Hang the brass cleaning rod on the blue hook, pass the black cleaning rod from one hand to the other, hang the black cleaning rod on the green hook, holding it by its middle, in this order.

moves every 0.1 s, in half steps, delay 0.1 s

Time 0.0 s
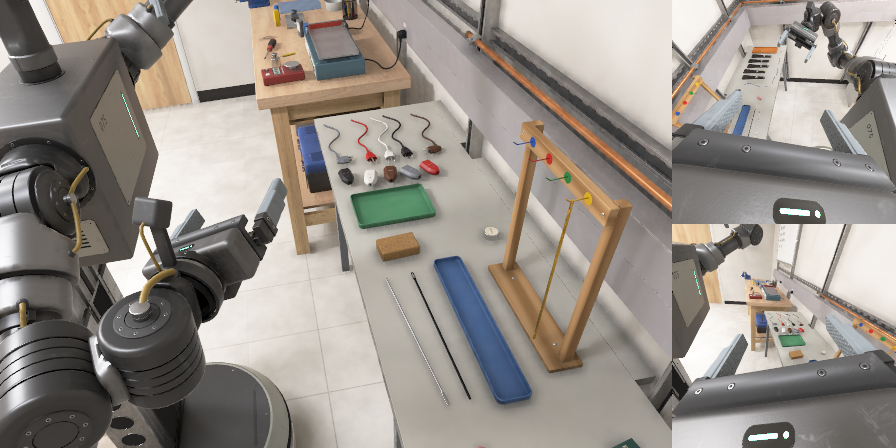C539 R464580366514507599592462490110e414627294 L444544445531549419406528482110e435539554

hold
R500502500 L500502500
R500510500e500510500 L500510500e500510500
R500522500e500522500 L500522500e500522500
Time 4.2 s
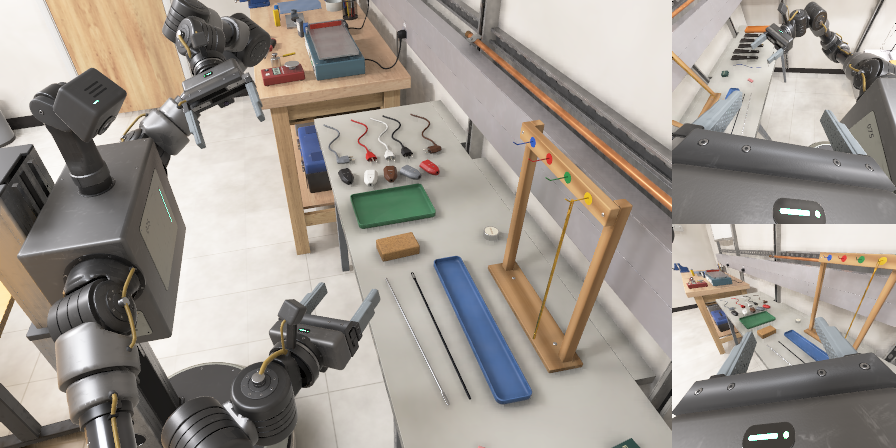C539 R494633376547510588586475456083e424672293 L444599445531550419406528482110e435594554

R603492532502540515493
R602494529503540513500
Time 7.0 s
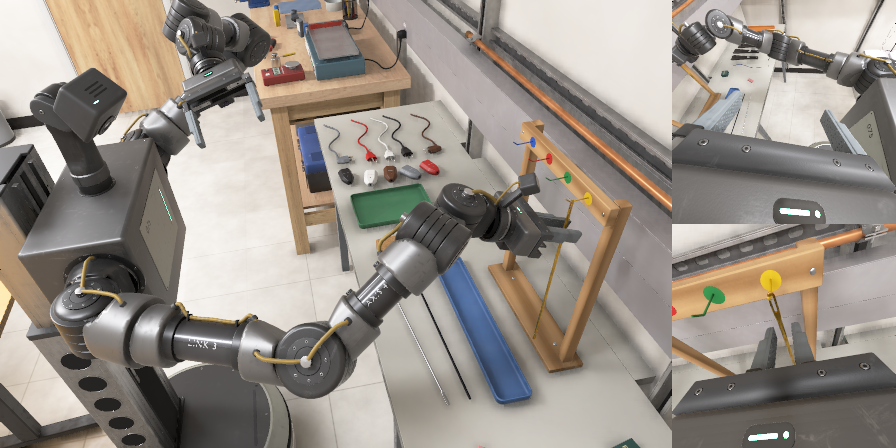C539 R587632401593535515516500401022e481640352 L444599445531549419406528482110e435594554

hold
R500498500500500500478
hold
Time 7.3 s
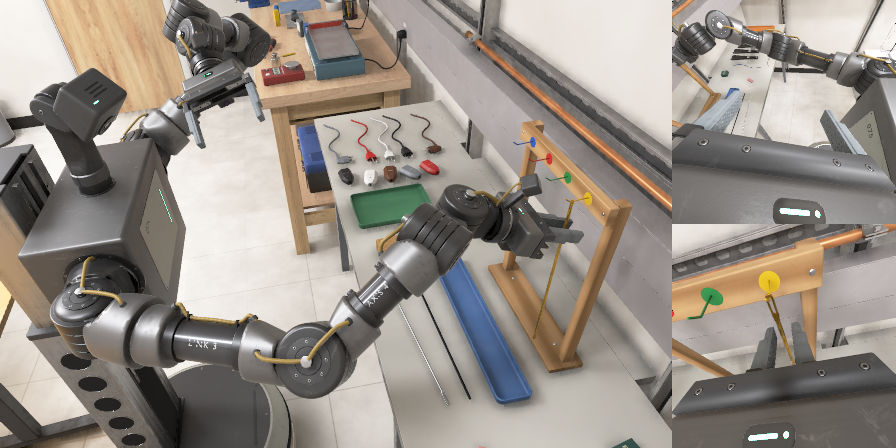C539 R587632401593534515516500401022e481640352 L444599445531550419406528482110e435594554

hold
hold
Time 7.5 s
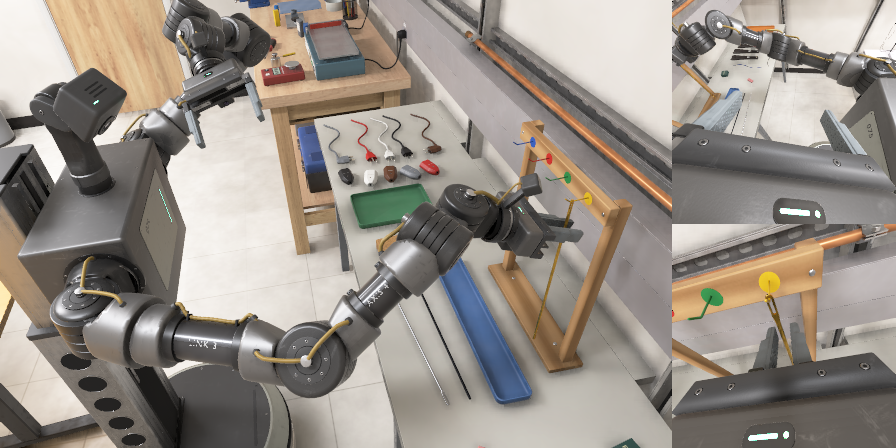C539 R587632401593534515516500401011e482640352 L444599445531549419406528482110e435594554

hold
hold
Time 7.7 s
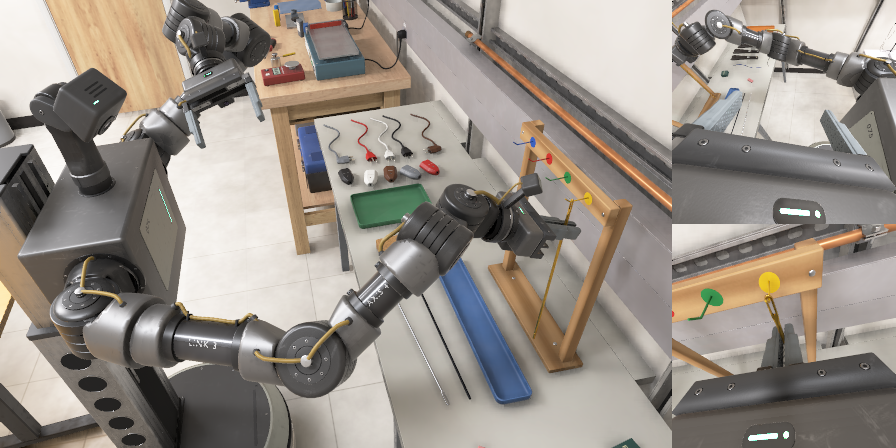C539 R587632400593534515516500401004e482640352 L444599445531549419406528482110e435594554

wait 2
R496492501
R490486499
R476480498
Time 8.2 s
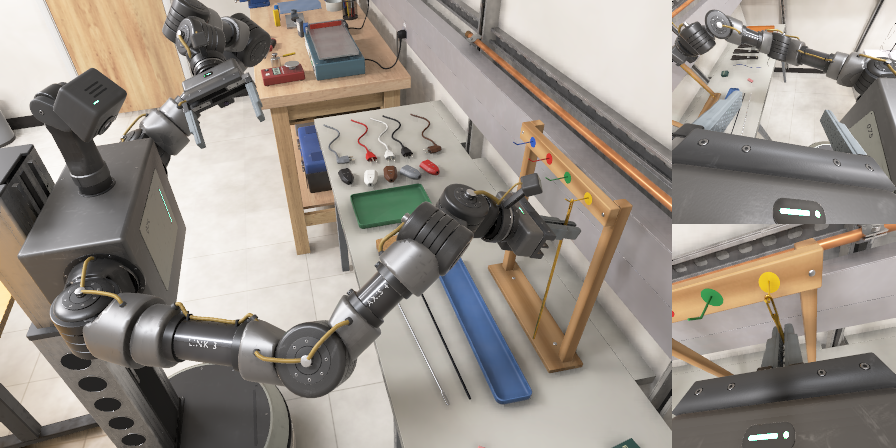C539 R587632400593535515516500401004e482640352 L444599445531549419406528482110e435594554

R461482498
R453488514
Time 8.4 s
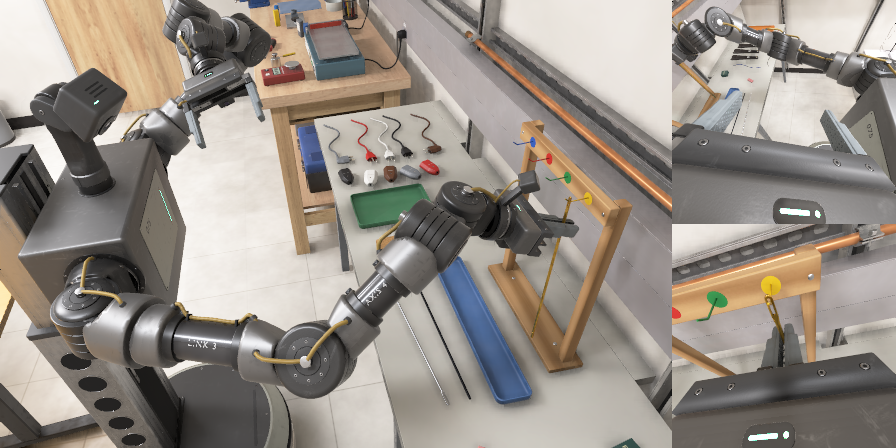C539 R585630400593535515516500401004e481640351 L444599445531550419406528482110e435594554

R453496535
R463500567
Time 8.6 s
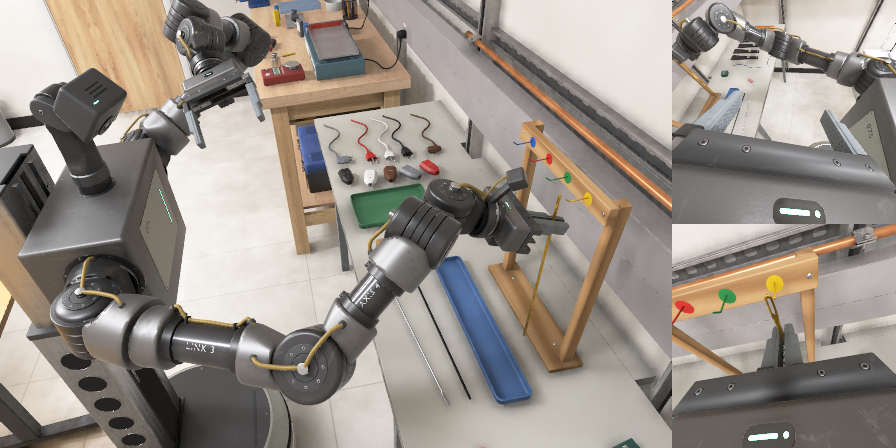C539 R580628401593534515516500401004e481640350 L444599445531550419406528482110e435594554

R473500592
R480500606
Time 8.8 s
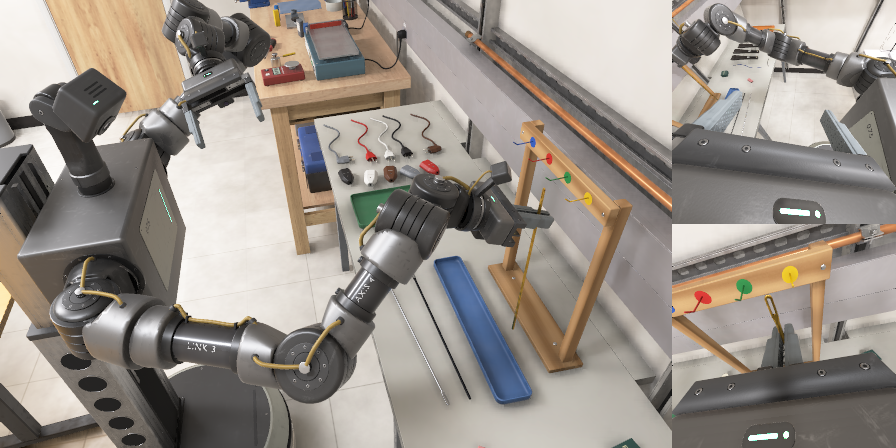C539 R577628404593534515516500401004e482641352 L444599445531550419406528482110e435594554

R480500606
R480500604e510498579
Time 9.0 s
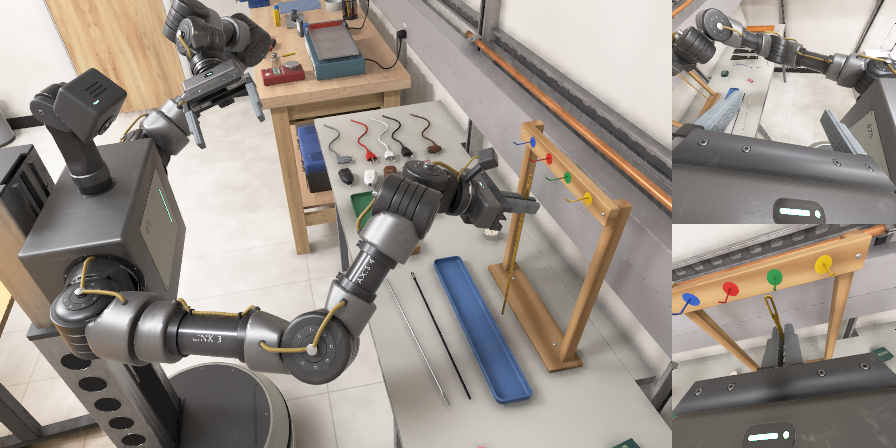C539 R574628417593534515516500401004e483640359 L444599445531550419406528482110e435594554

R481498603
R487500594
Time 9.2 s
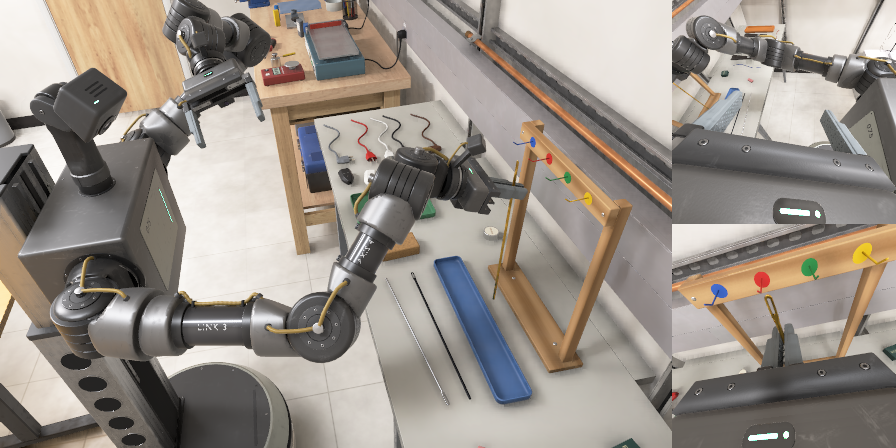C539 R572628428593534515516500401004e484639367 L444599445531549419406528482110e435594554

R497498580
R511500553
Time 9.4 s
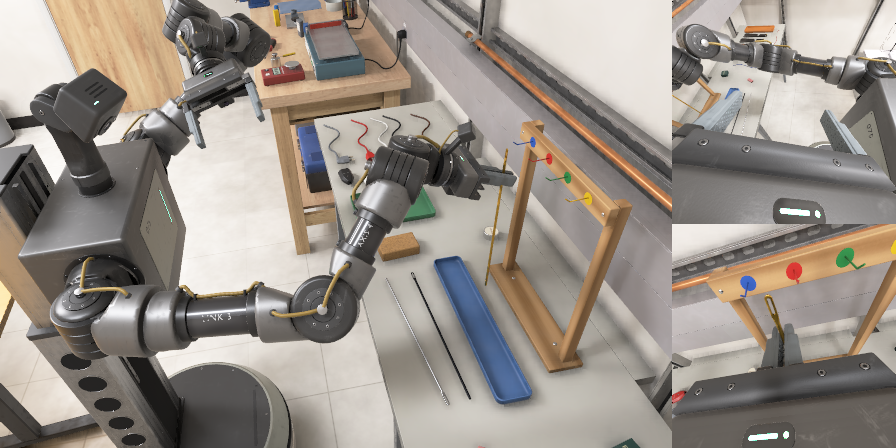C539 R571628437593535515516500401004e485638375 L444599445531550419406528482110e435594554

R521500522
R518500503
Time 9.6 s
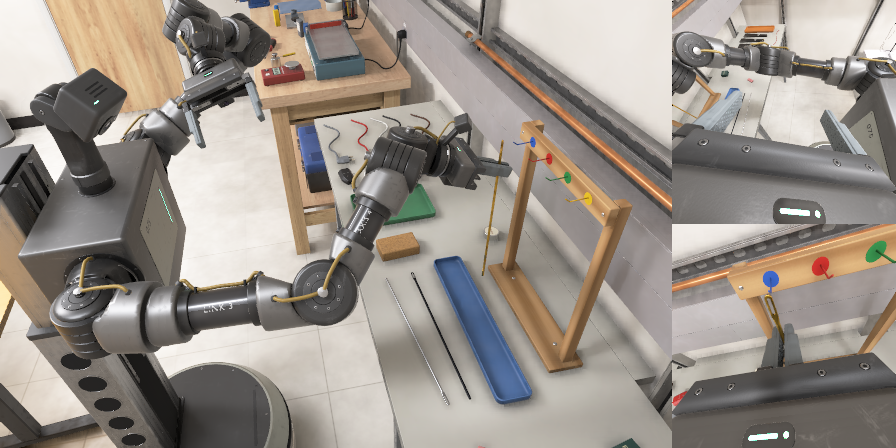C539 R572628444593535515516500401004e485637380 L444599445531549419406528482110e435594554

hold
hold
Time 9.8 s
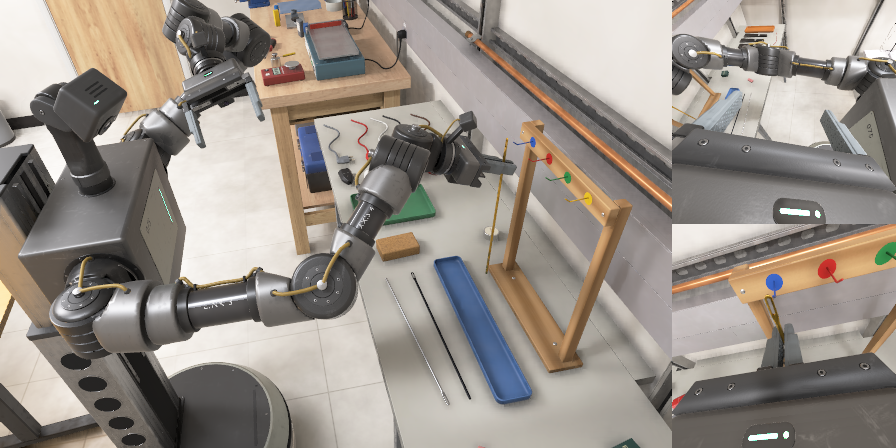C539 R574629444593535515516500401004e484636381 L444599445531549419406528482110e435594554

hold
hold
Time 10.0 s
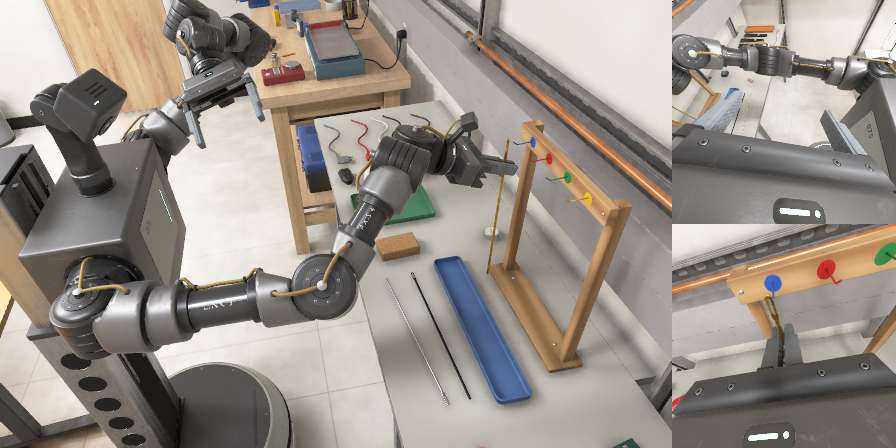C539 R574628444593534515516500401004e484636380 L444599445531550419406528482110e435594554

R502500501
R506500500
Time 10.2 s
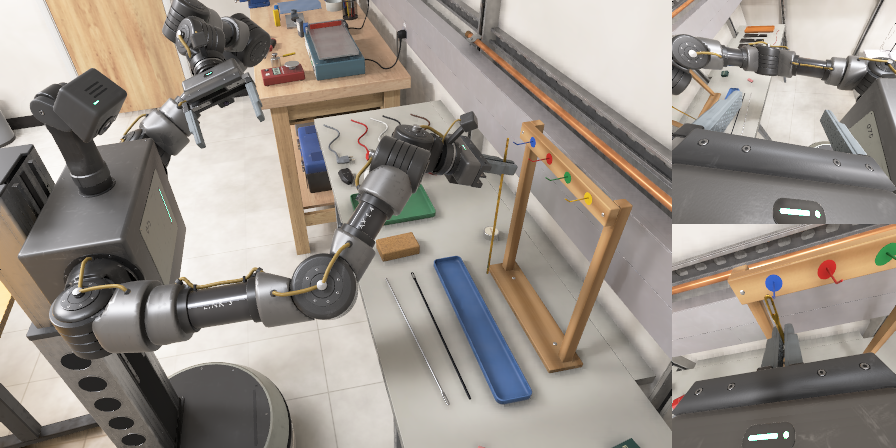C539 R574628444593534515516500401004e484636380 L444599445531549419406528482110e435594554

R508498500
R508498500
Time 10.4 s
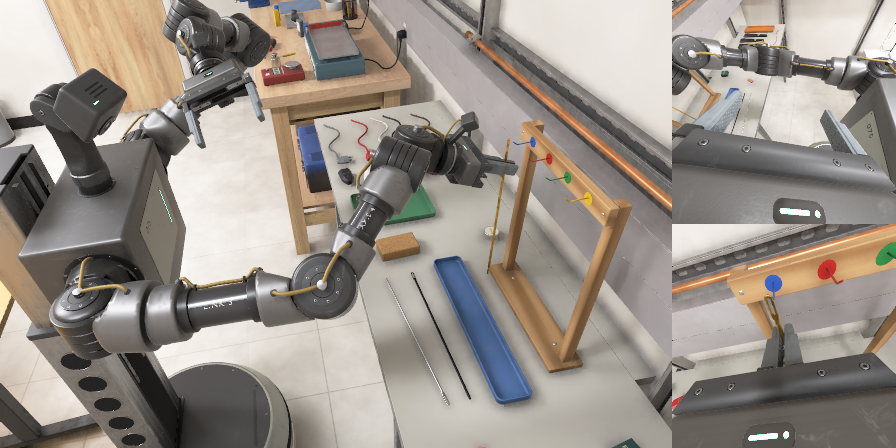C539 R574629444593534515516500401004e484635381 L444599445531549419406528482110e435594554

R510500501
R510502501
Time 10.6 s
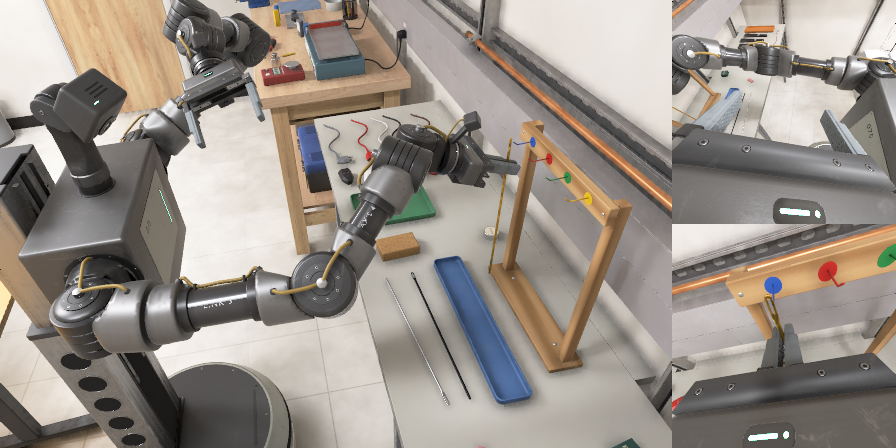C539 R576628444593535515516500401004e484635381 L444599445531549419406528482110e435594554

R510502501
R508502500
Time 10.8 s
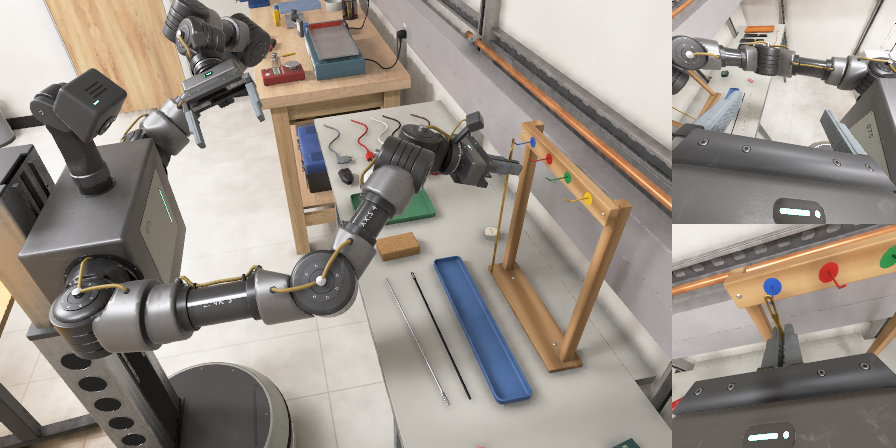C539 R577629444593535515516500401004e484635381 L444599445531549419406528482110e435594554

R508504500
R508506502
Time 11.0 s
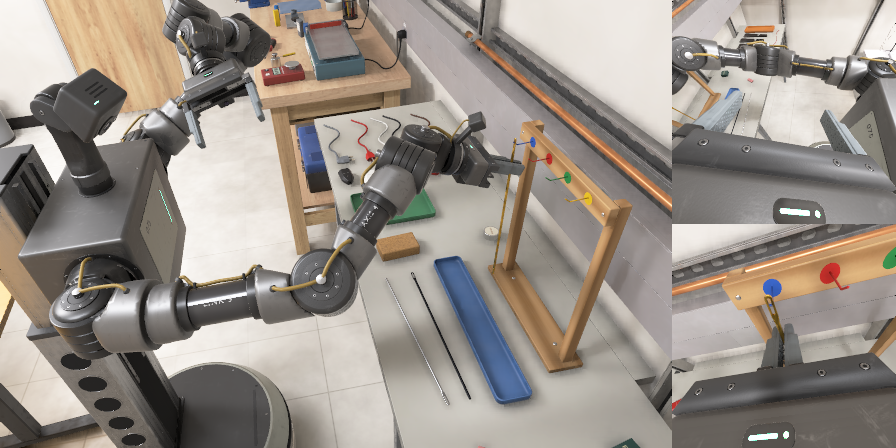C539 R578629444593534515516500401004e484634382 L444599445531549419406528482110e435594554

R508506502
R506506502
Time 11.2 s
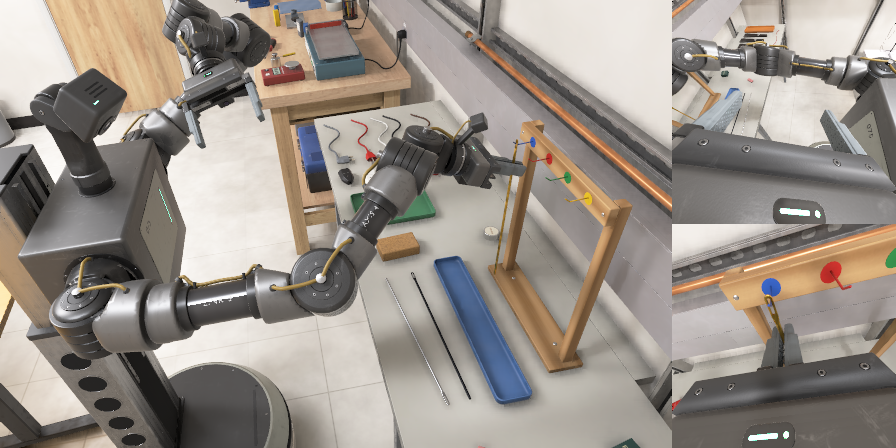C539 R578630444593535515516500401004e484634382 L444599445531549419406528482110e435594554

R504508501
R502510501
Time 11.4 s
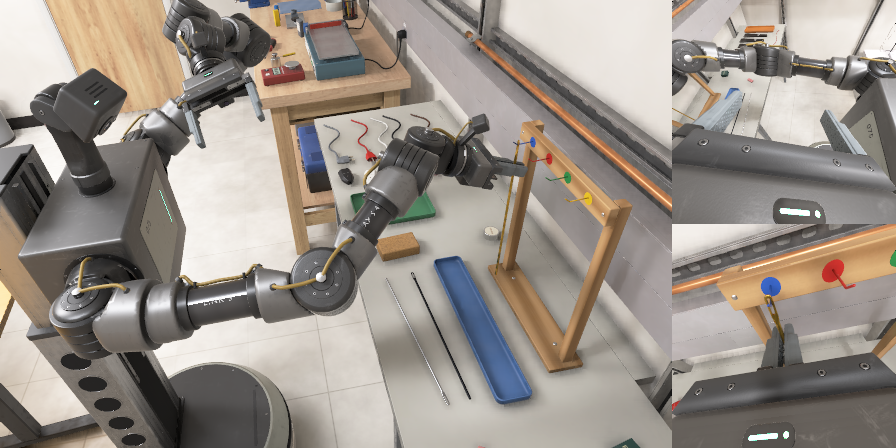C539 R579630445593534515516500401004e484634382 L444599445531549419406528482110e435594554

hold
R500502500
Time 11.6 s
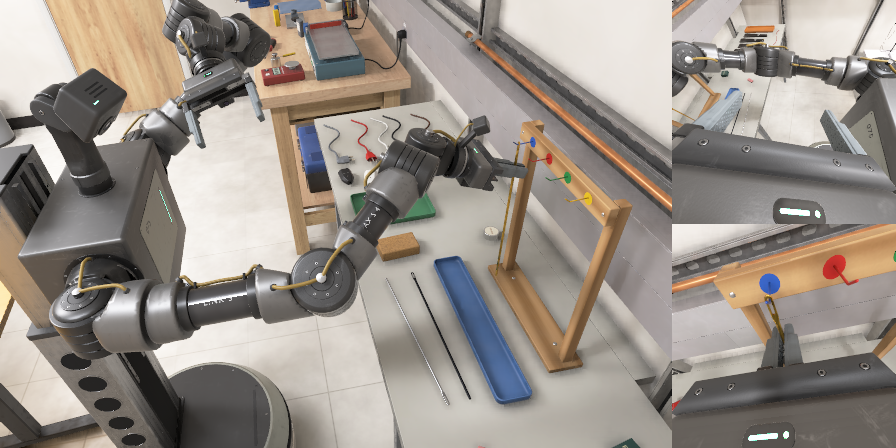C539 R580631445593535515516500401004e484635382 L444599445531549419406528482110e435594554

hold
hold
R500502500500500500510 L521524499503500503495
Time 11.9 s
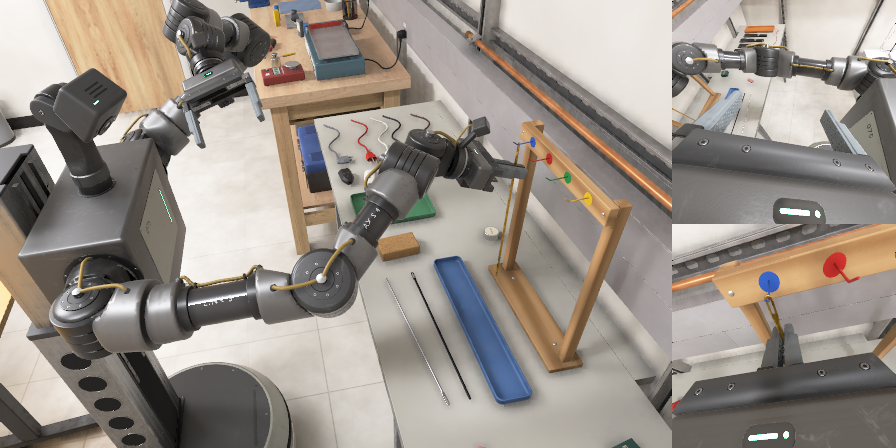C539 R580632445593534515516500401004e484635382 L444599445531549419406528482110e435594554

R500502500500500500523 L544550497505498505487
L566572495508498508500
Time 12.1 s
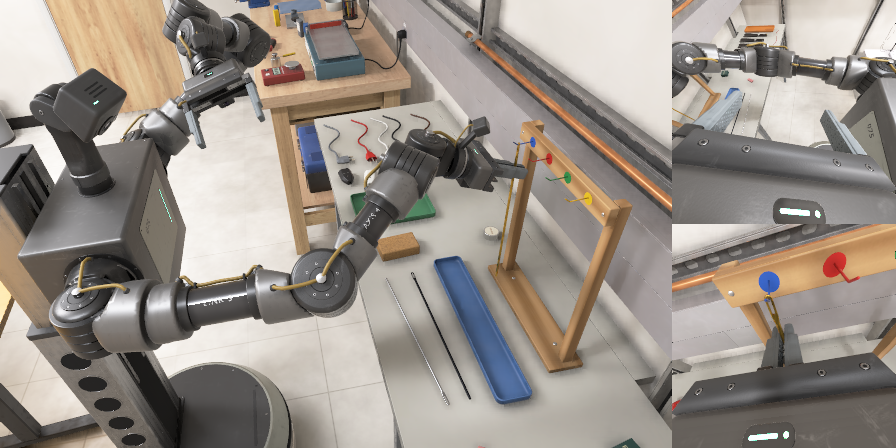C539 R580632445593534515516500401004e484635382 L445600445530550419406528482110e436595554

R498500499500500500513 L574580495508498508492
R471494494 L578584496510498509500
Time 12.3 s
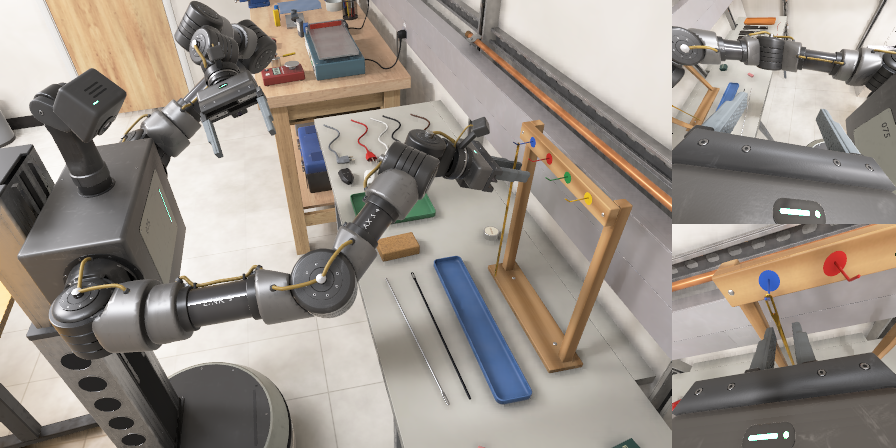C539 R580632445593534515516500401027e484635382 L451607444529553421405526482097e439599553

R440486490 L576586495510498509492
R423482486498500499500 L576586495510498509500
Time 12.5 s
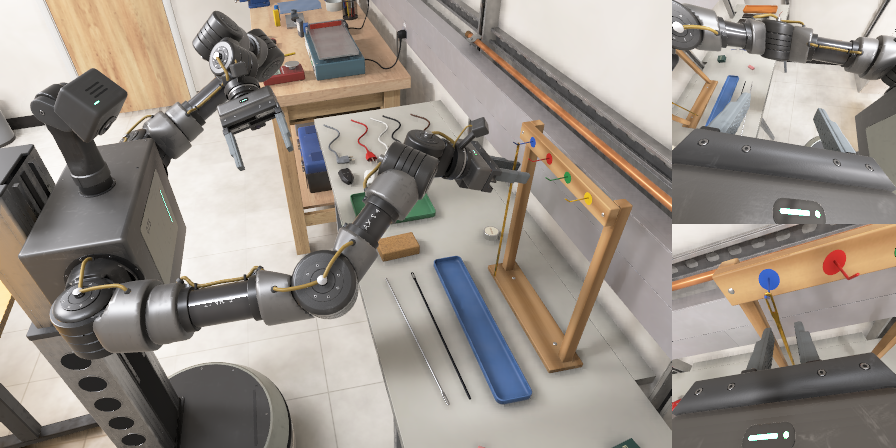C539 R578632445593534515516500401030e484636381 L459616444528557422404523482089e443605552

R422484481497498497500 L578588496510498509492
R436488475489494493500 L579588498510498509500
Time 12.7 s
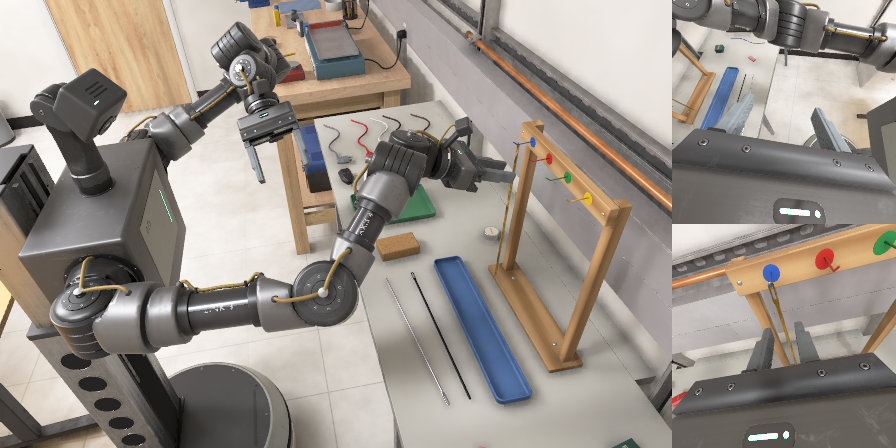C539 R572630444593534515516500401030e485638378 L465622443527559424404521483081e447610550

R448494470484488490503 L580588497510498509492
R462500465481484487500 L578586494510498509500
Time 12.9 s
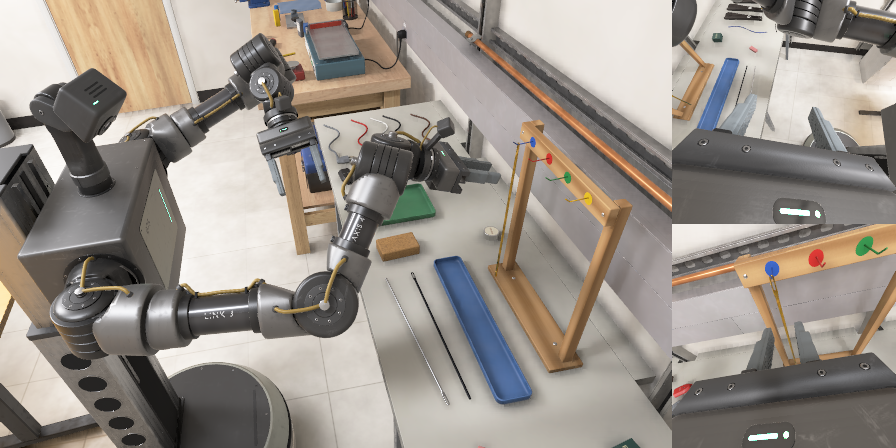C539 R564629442593533516517498402030e485641376 L473631443525563426403519483073e450615548

R469502463479484486504e497526443 L576586494510496509492
R471504463479482484500 L576586495508496508500
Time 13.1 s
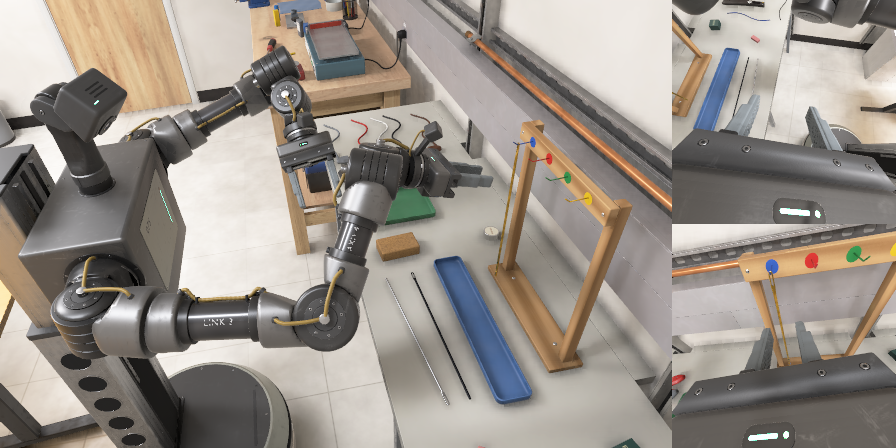C539 R559628438594529519523489403033e484643371 L483642443523567429403516483065e452620546

R470504465477482484500 L576584495509498506492
R469504463477482484500 L577586498510498509500
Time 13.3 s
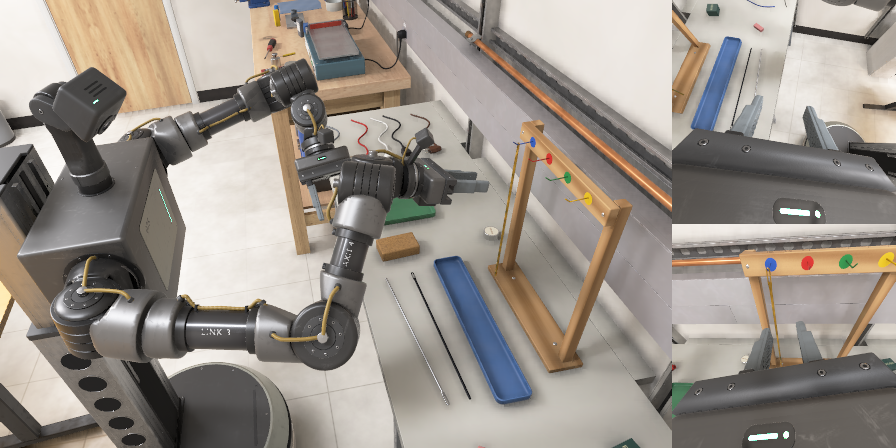C539 R556629434594525523528481406034e484646365 L491651442521570432402513483057e455624543

R469502463477482484503 L578584494510498509492
R471504463477482484500 L578584494510496509500
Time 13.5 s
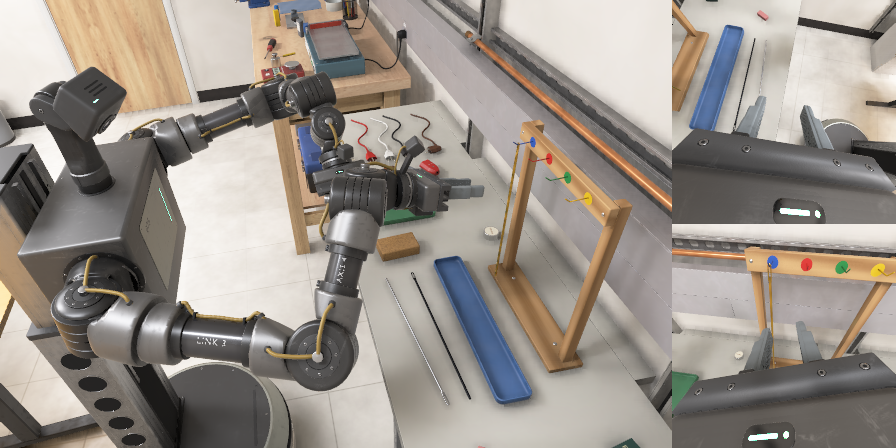C539 R554629431594523525531474409034e482648357 L497658442520572434402512483049e457627539

R470504465477482484500 L578584494511496507492
R470504465477480484500 L578584496511496507500
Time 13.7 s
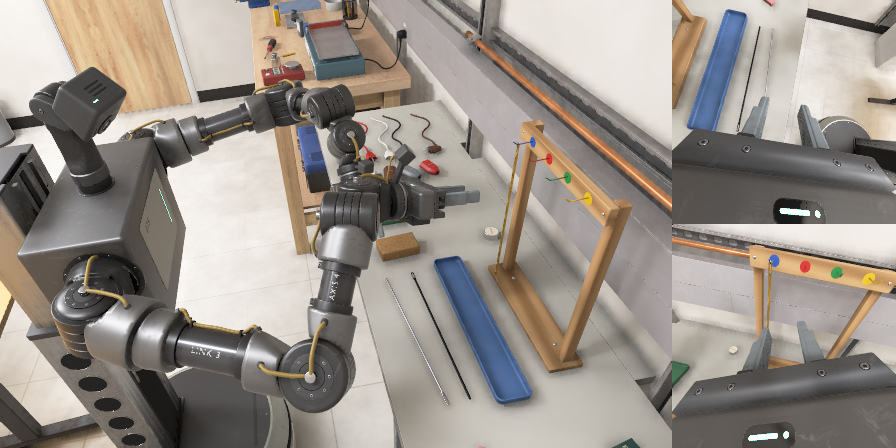C539 R550629427593518531535463414037e480649350 L506669441517576437402508483041e459629533

R468504465477480484500 L578584496508498508492
R468504465477482484500 L578584494508498508500
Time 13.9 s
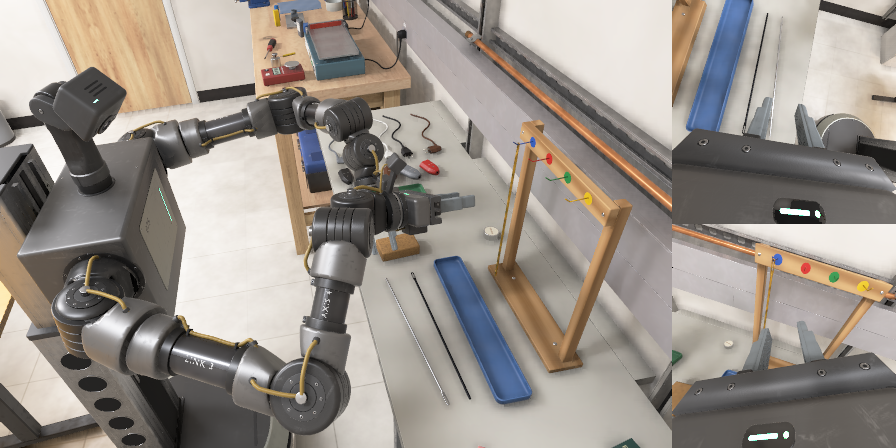C539 R548630424593516534538456418037e478650342 L512675441516578439402506482033e461631526

R468502465479482484503 L576584494510496509495
R473502470483484485500 L568572495509496506500
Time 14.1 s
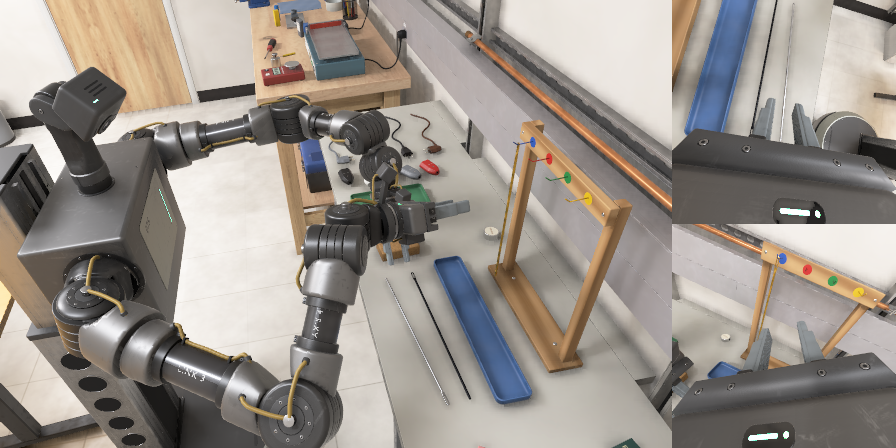C539 R544630420591514539540448425037e475652335 L520684441513580442402503482025e463632517

R478502475487488488500 L552554497507498504500
R487502488491492494500 L532528498
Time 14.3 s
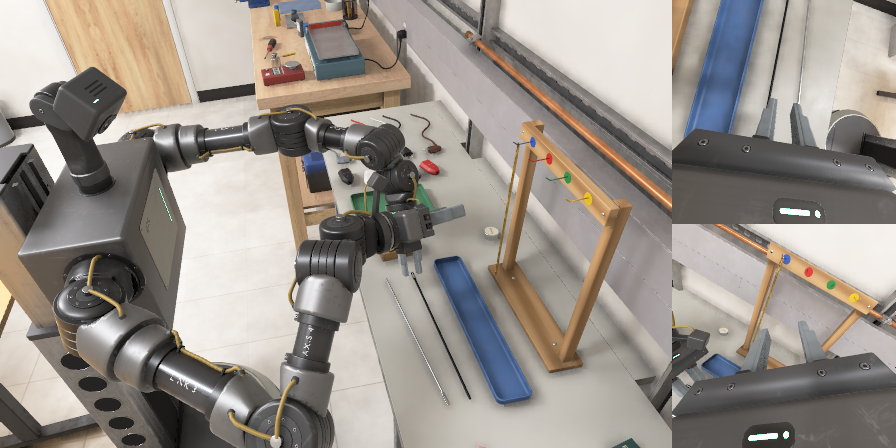C539 R541631416589512544541439432040e471653329 L529694440511583445402500481020e464634504

R495500497
hold
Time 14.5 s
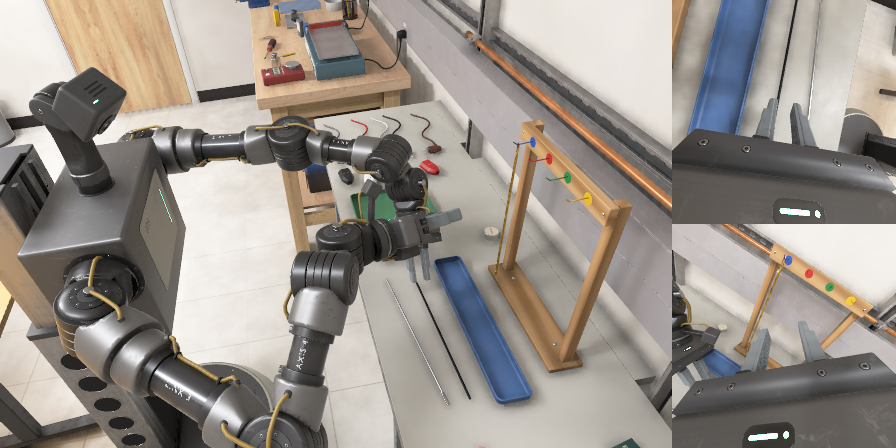C539 R539631414588511546542435436040e469654326 L532698440510584446402499481020e463635493

hold
hold
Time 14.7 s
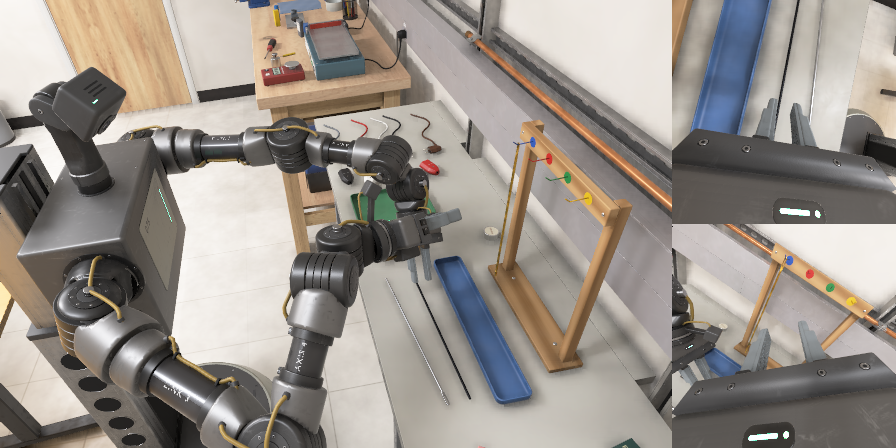C539 R539631415588511547542435437040e469654326 L533698440510584447402500481020e463635492

L501498498
hold
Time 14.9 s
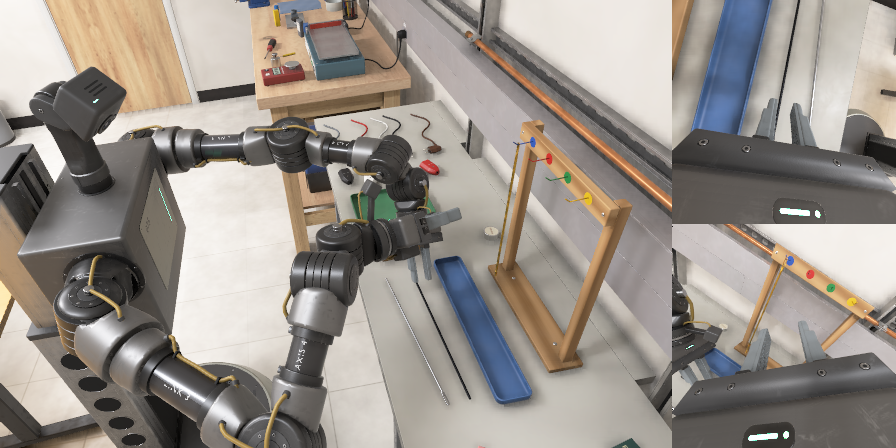C539 R539631415588511547542435436040e469654326 L533698440510584447402500481020e463635492

hold
hold
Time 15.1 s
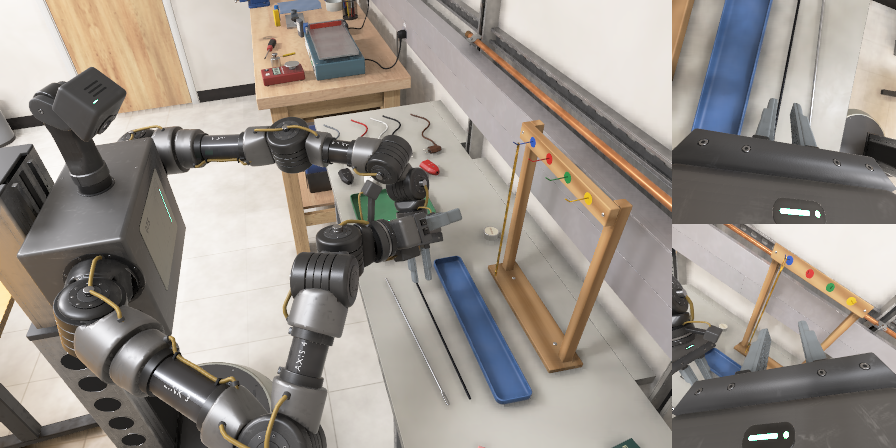C539 R539631414588511547542435436040e469654326 L533698440510584447402500481020e463635492

hold
L502516501
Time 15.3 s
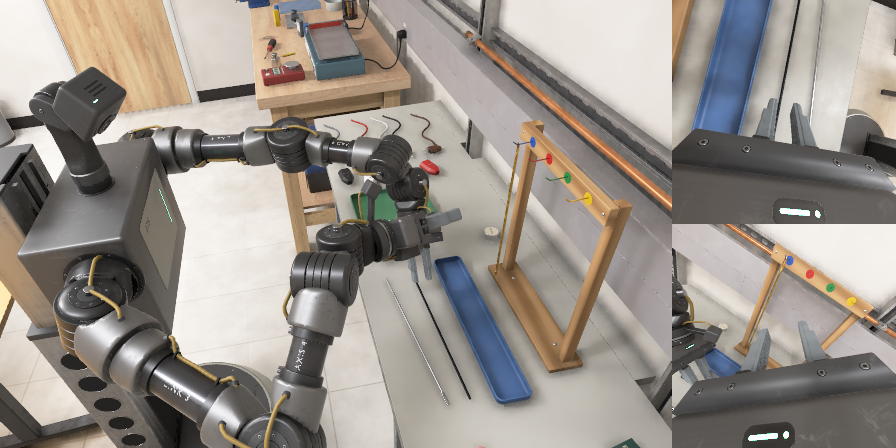C539 R539631415588511547542435436040e469654326 L533698440510584447402500481020e463635492

L504532501500498500500e502518509
L504544501e502526507
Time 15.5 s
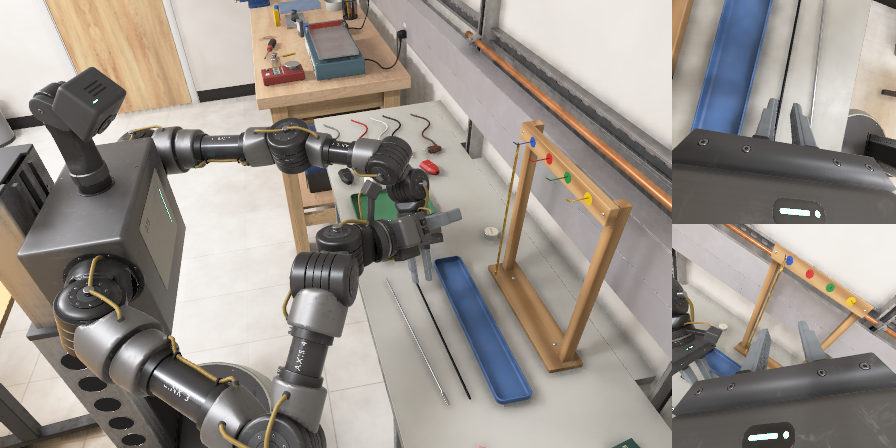C539 R539631414588511547542435436040e469654326 L533700440511584447402500481020e463635492

L504542501
L502536501
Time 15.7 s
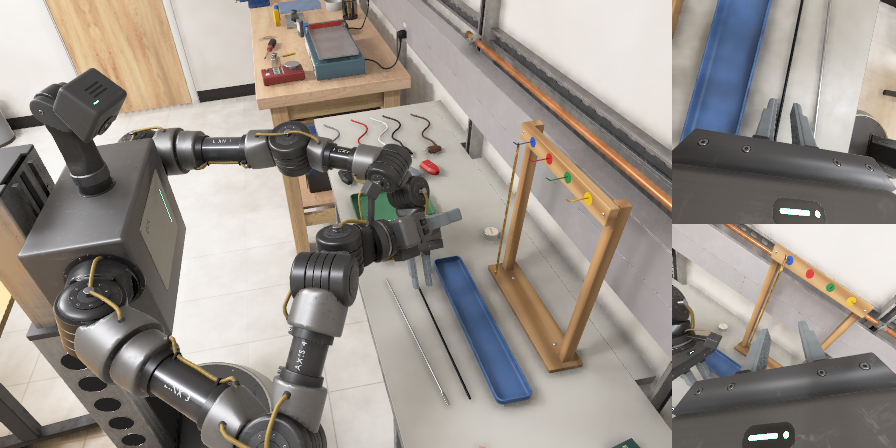C539 R539631415588511547542435436040e469654326 L533704440511584447402500480020e463638493

L502530501
L500522500
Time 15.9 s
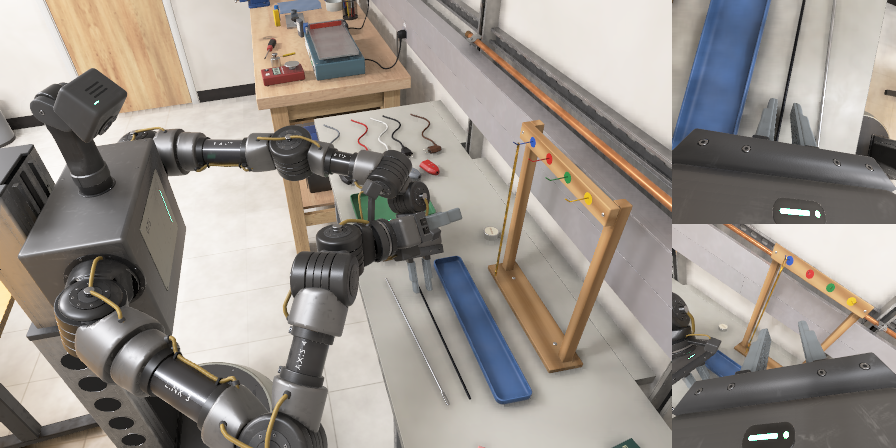C539 R539631415588511547542435436040e469654326 L534707440511584447402500480020e463640492

L500514500
hold
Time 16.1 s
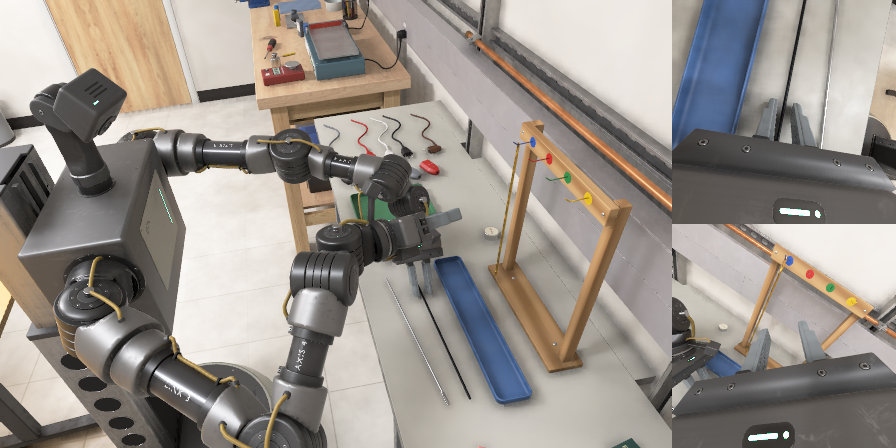C539 R539631415588511547542435436040e469654326 L534710440511584447402500480020e463642492

L500502500
L500502500500500500480
hold
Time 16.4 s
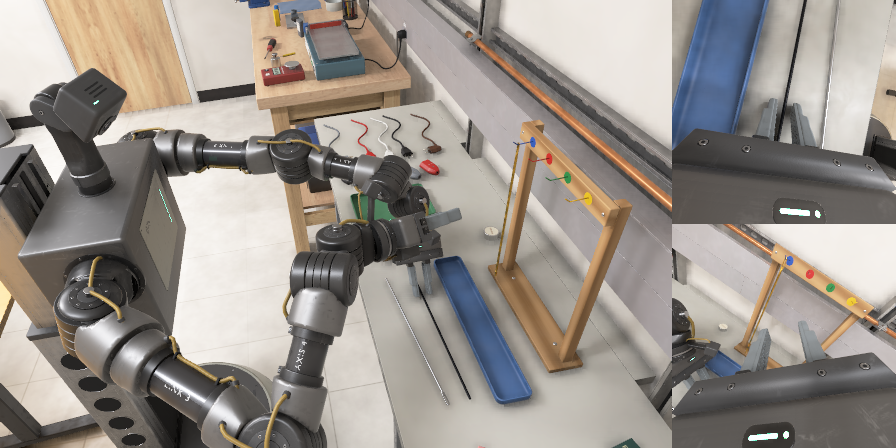C539 R539631415588511547542435436040e469654326 L534710440511584447402500480020e463642492

hold
hold
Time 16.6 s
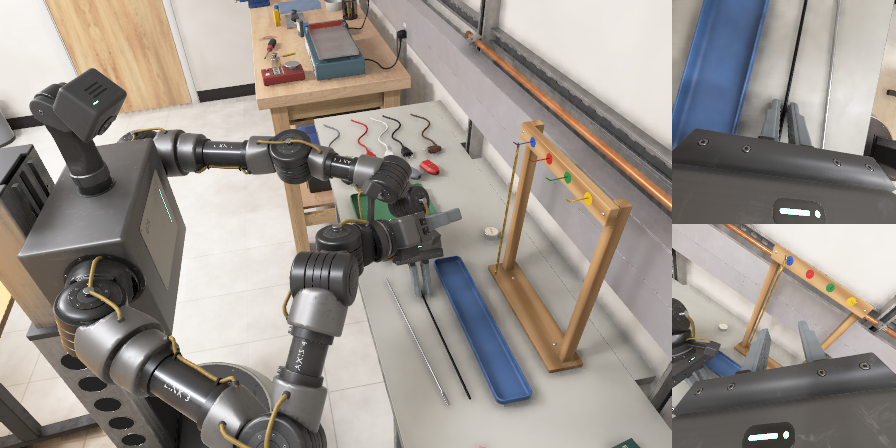C539 R539631415588511547542435436040e469654326 L534710440511584447402500480005e463642492

hold
hold
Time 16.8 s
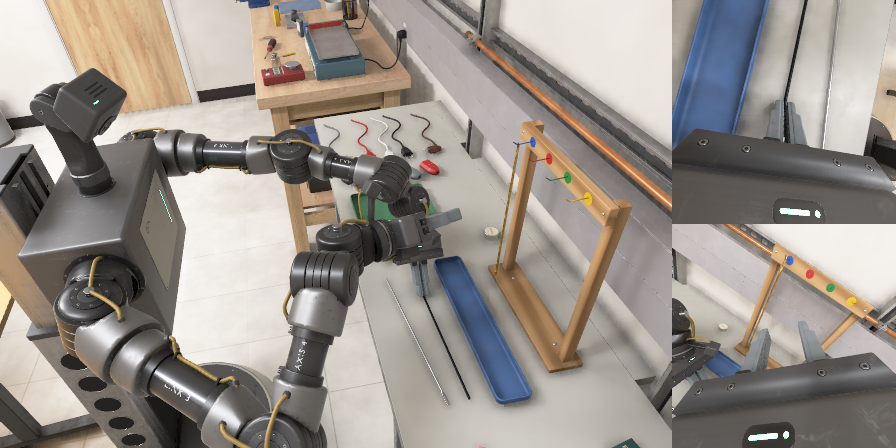C539 R539631415588511547542435436040e469654326 L534710440511584447402500480004e463642492

hold
R490500508495496495500 L500470500
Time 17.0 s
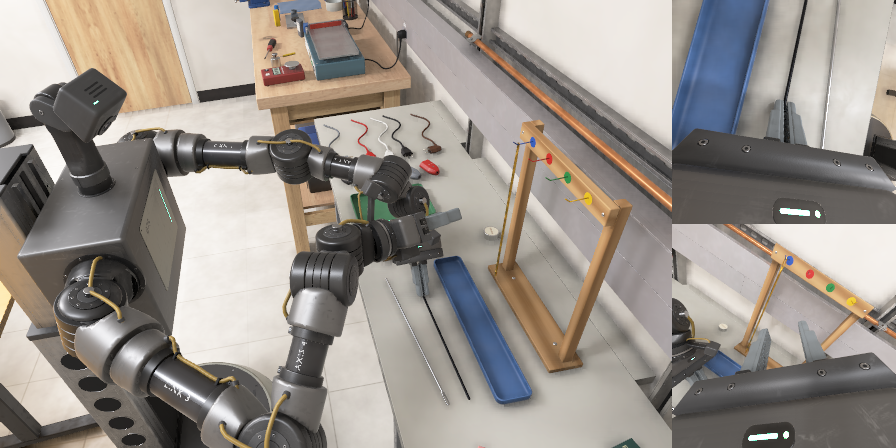C539 R539631415588511547542435436040e469654326 L534710440511584447402500480004e463642492

R477502515488490491500 L498438499
R467502522483486487500 L496412501498498501500
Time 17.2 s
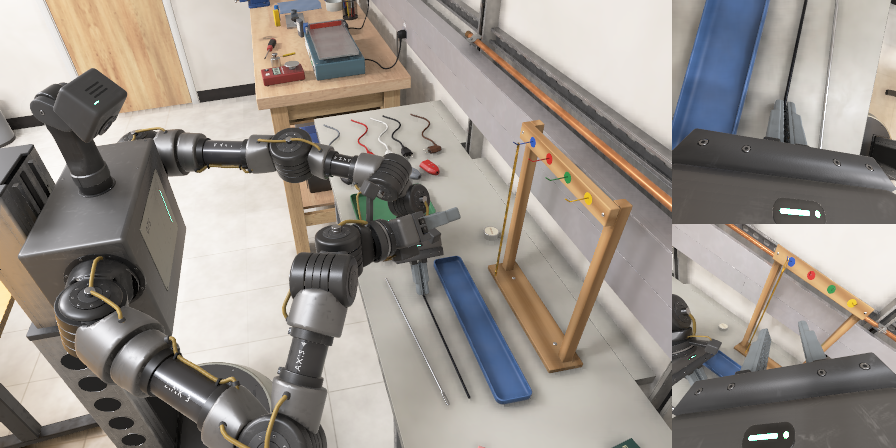C539 R538631415587510548542433438040e469654326 L534707440511584447402500480004e463641492

R462502527481484487500 L489410501494496507500
R459504528481484485500 L482424504488490513500
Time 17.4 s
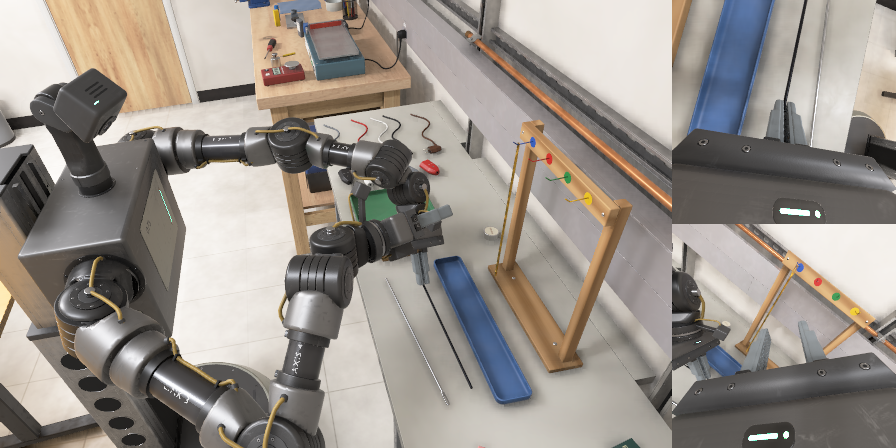C539 R535631418585509552541427445040e468655325 L533698440511583446402499479004e463636494

R462506527479484484500 L476444504484484521500
R462506527479484484500 L471456507479482523500
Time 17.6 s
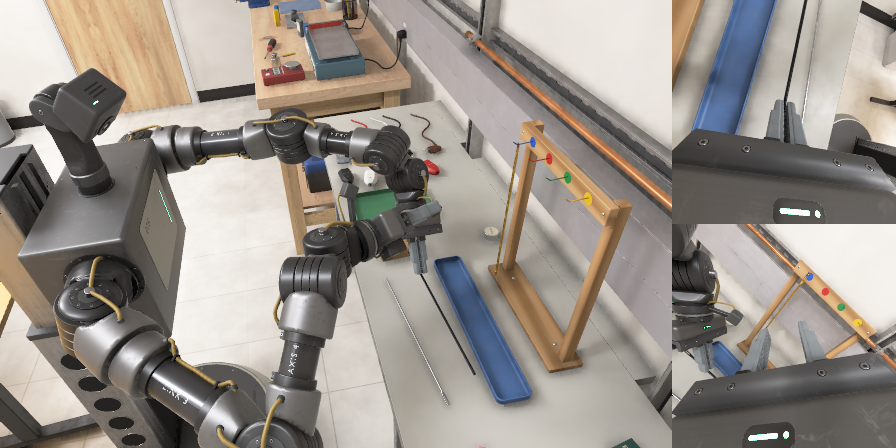C539 R530632420583508556540422452040e468655325 L531691440509582443403493475004e463631496

R461506529479484484500 L469458508477482525500
R460506526481482485500 L467458508477480525500
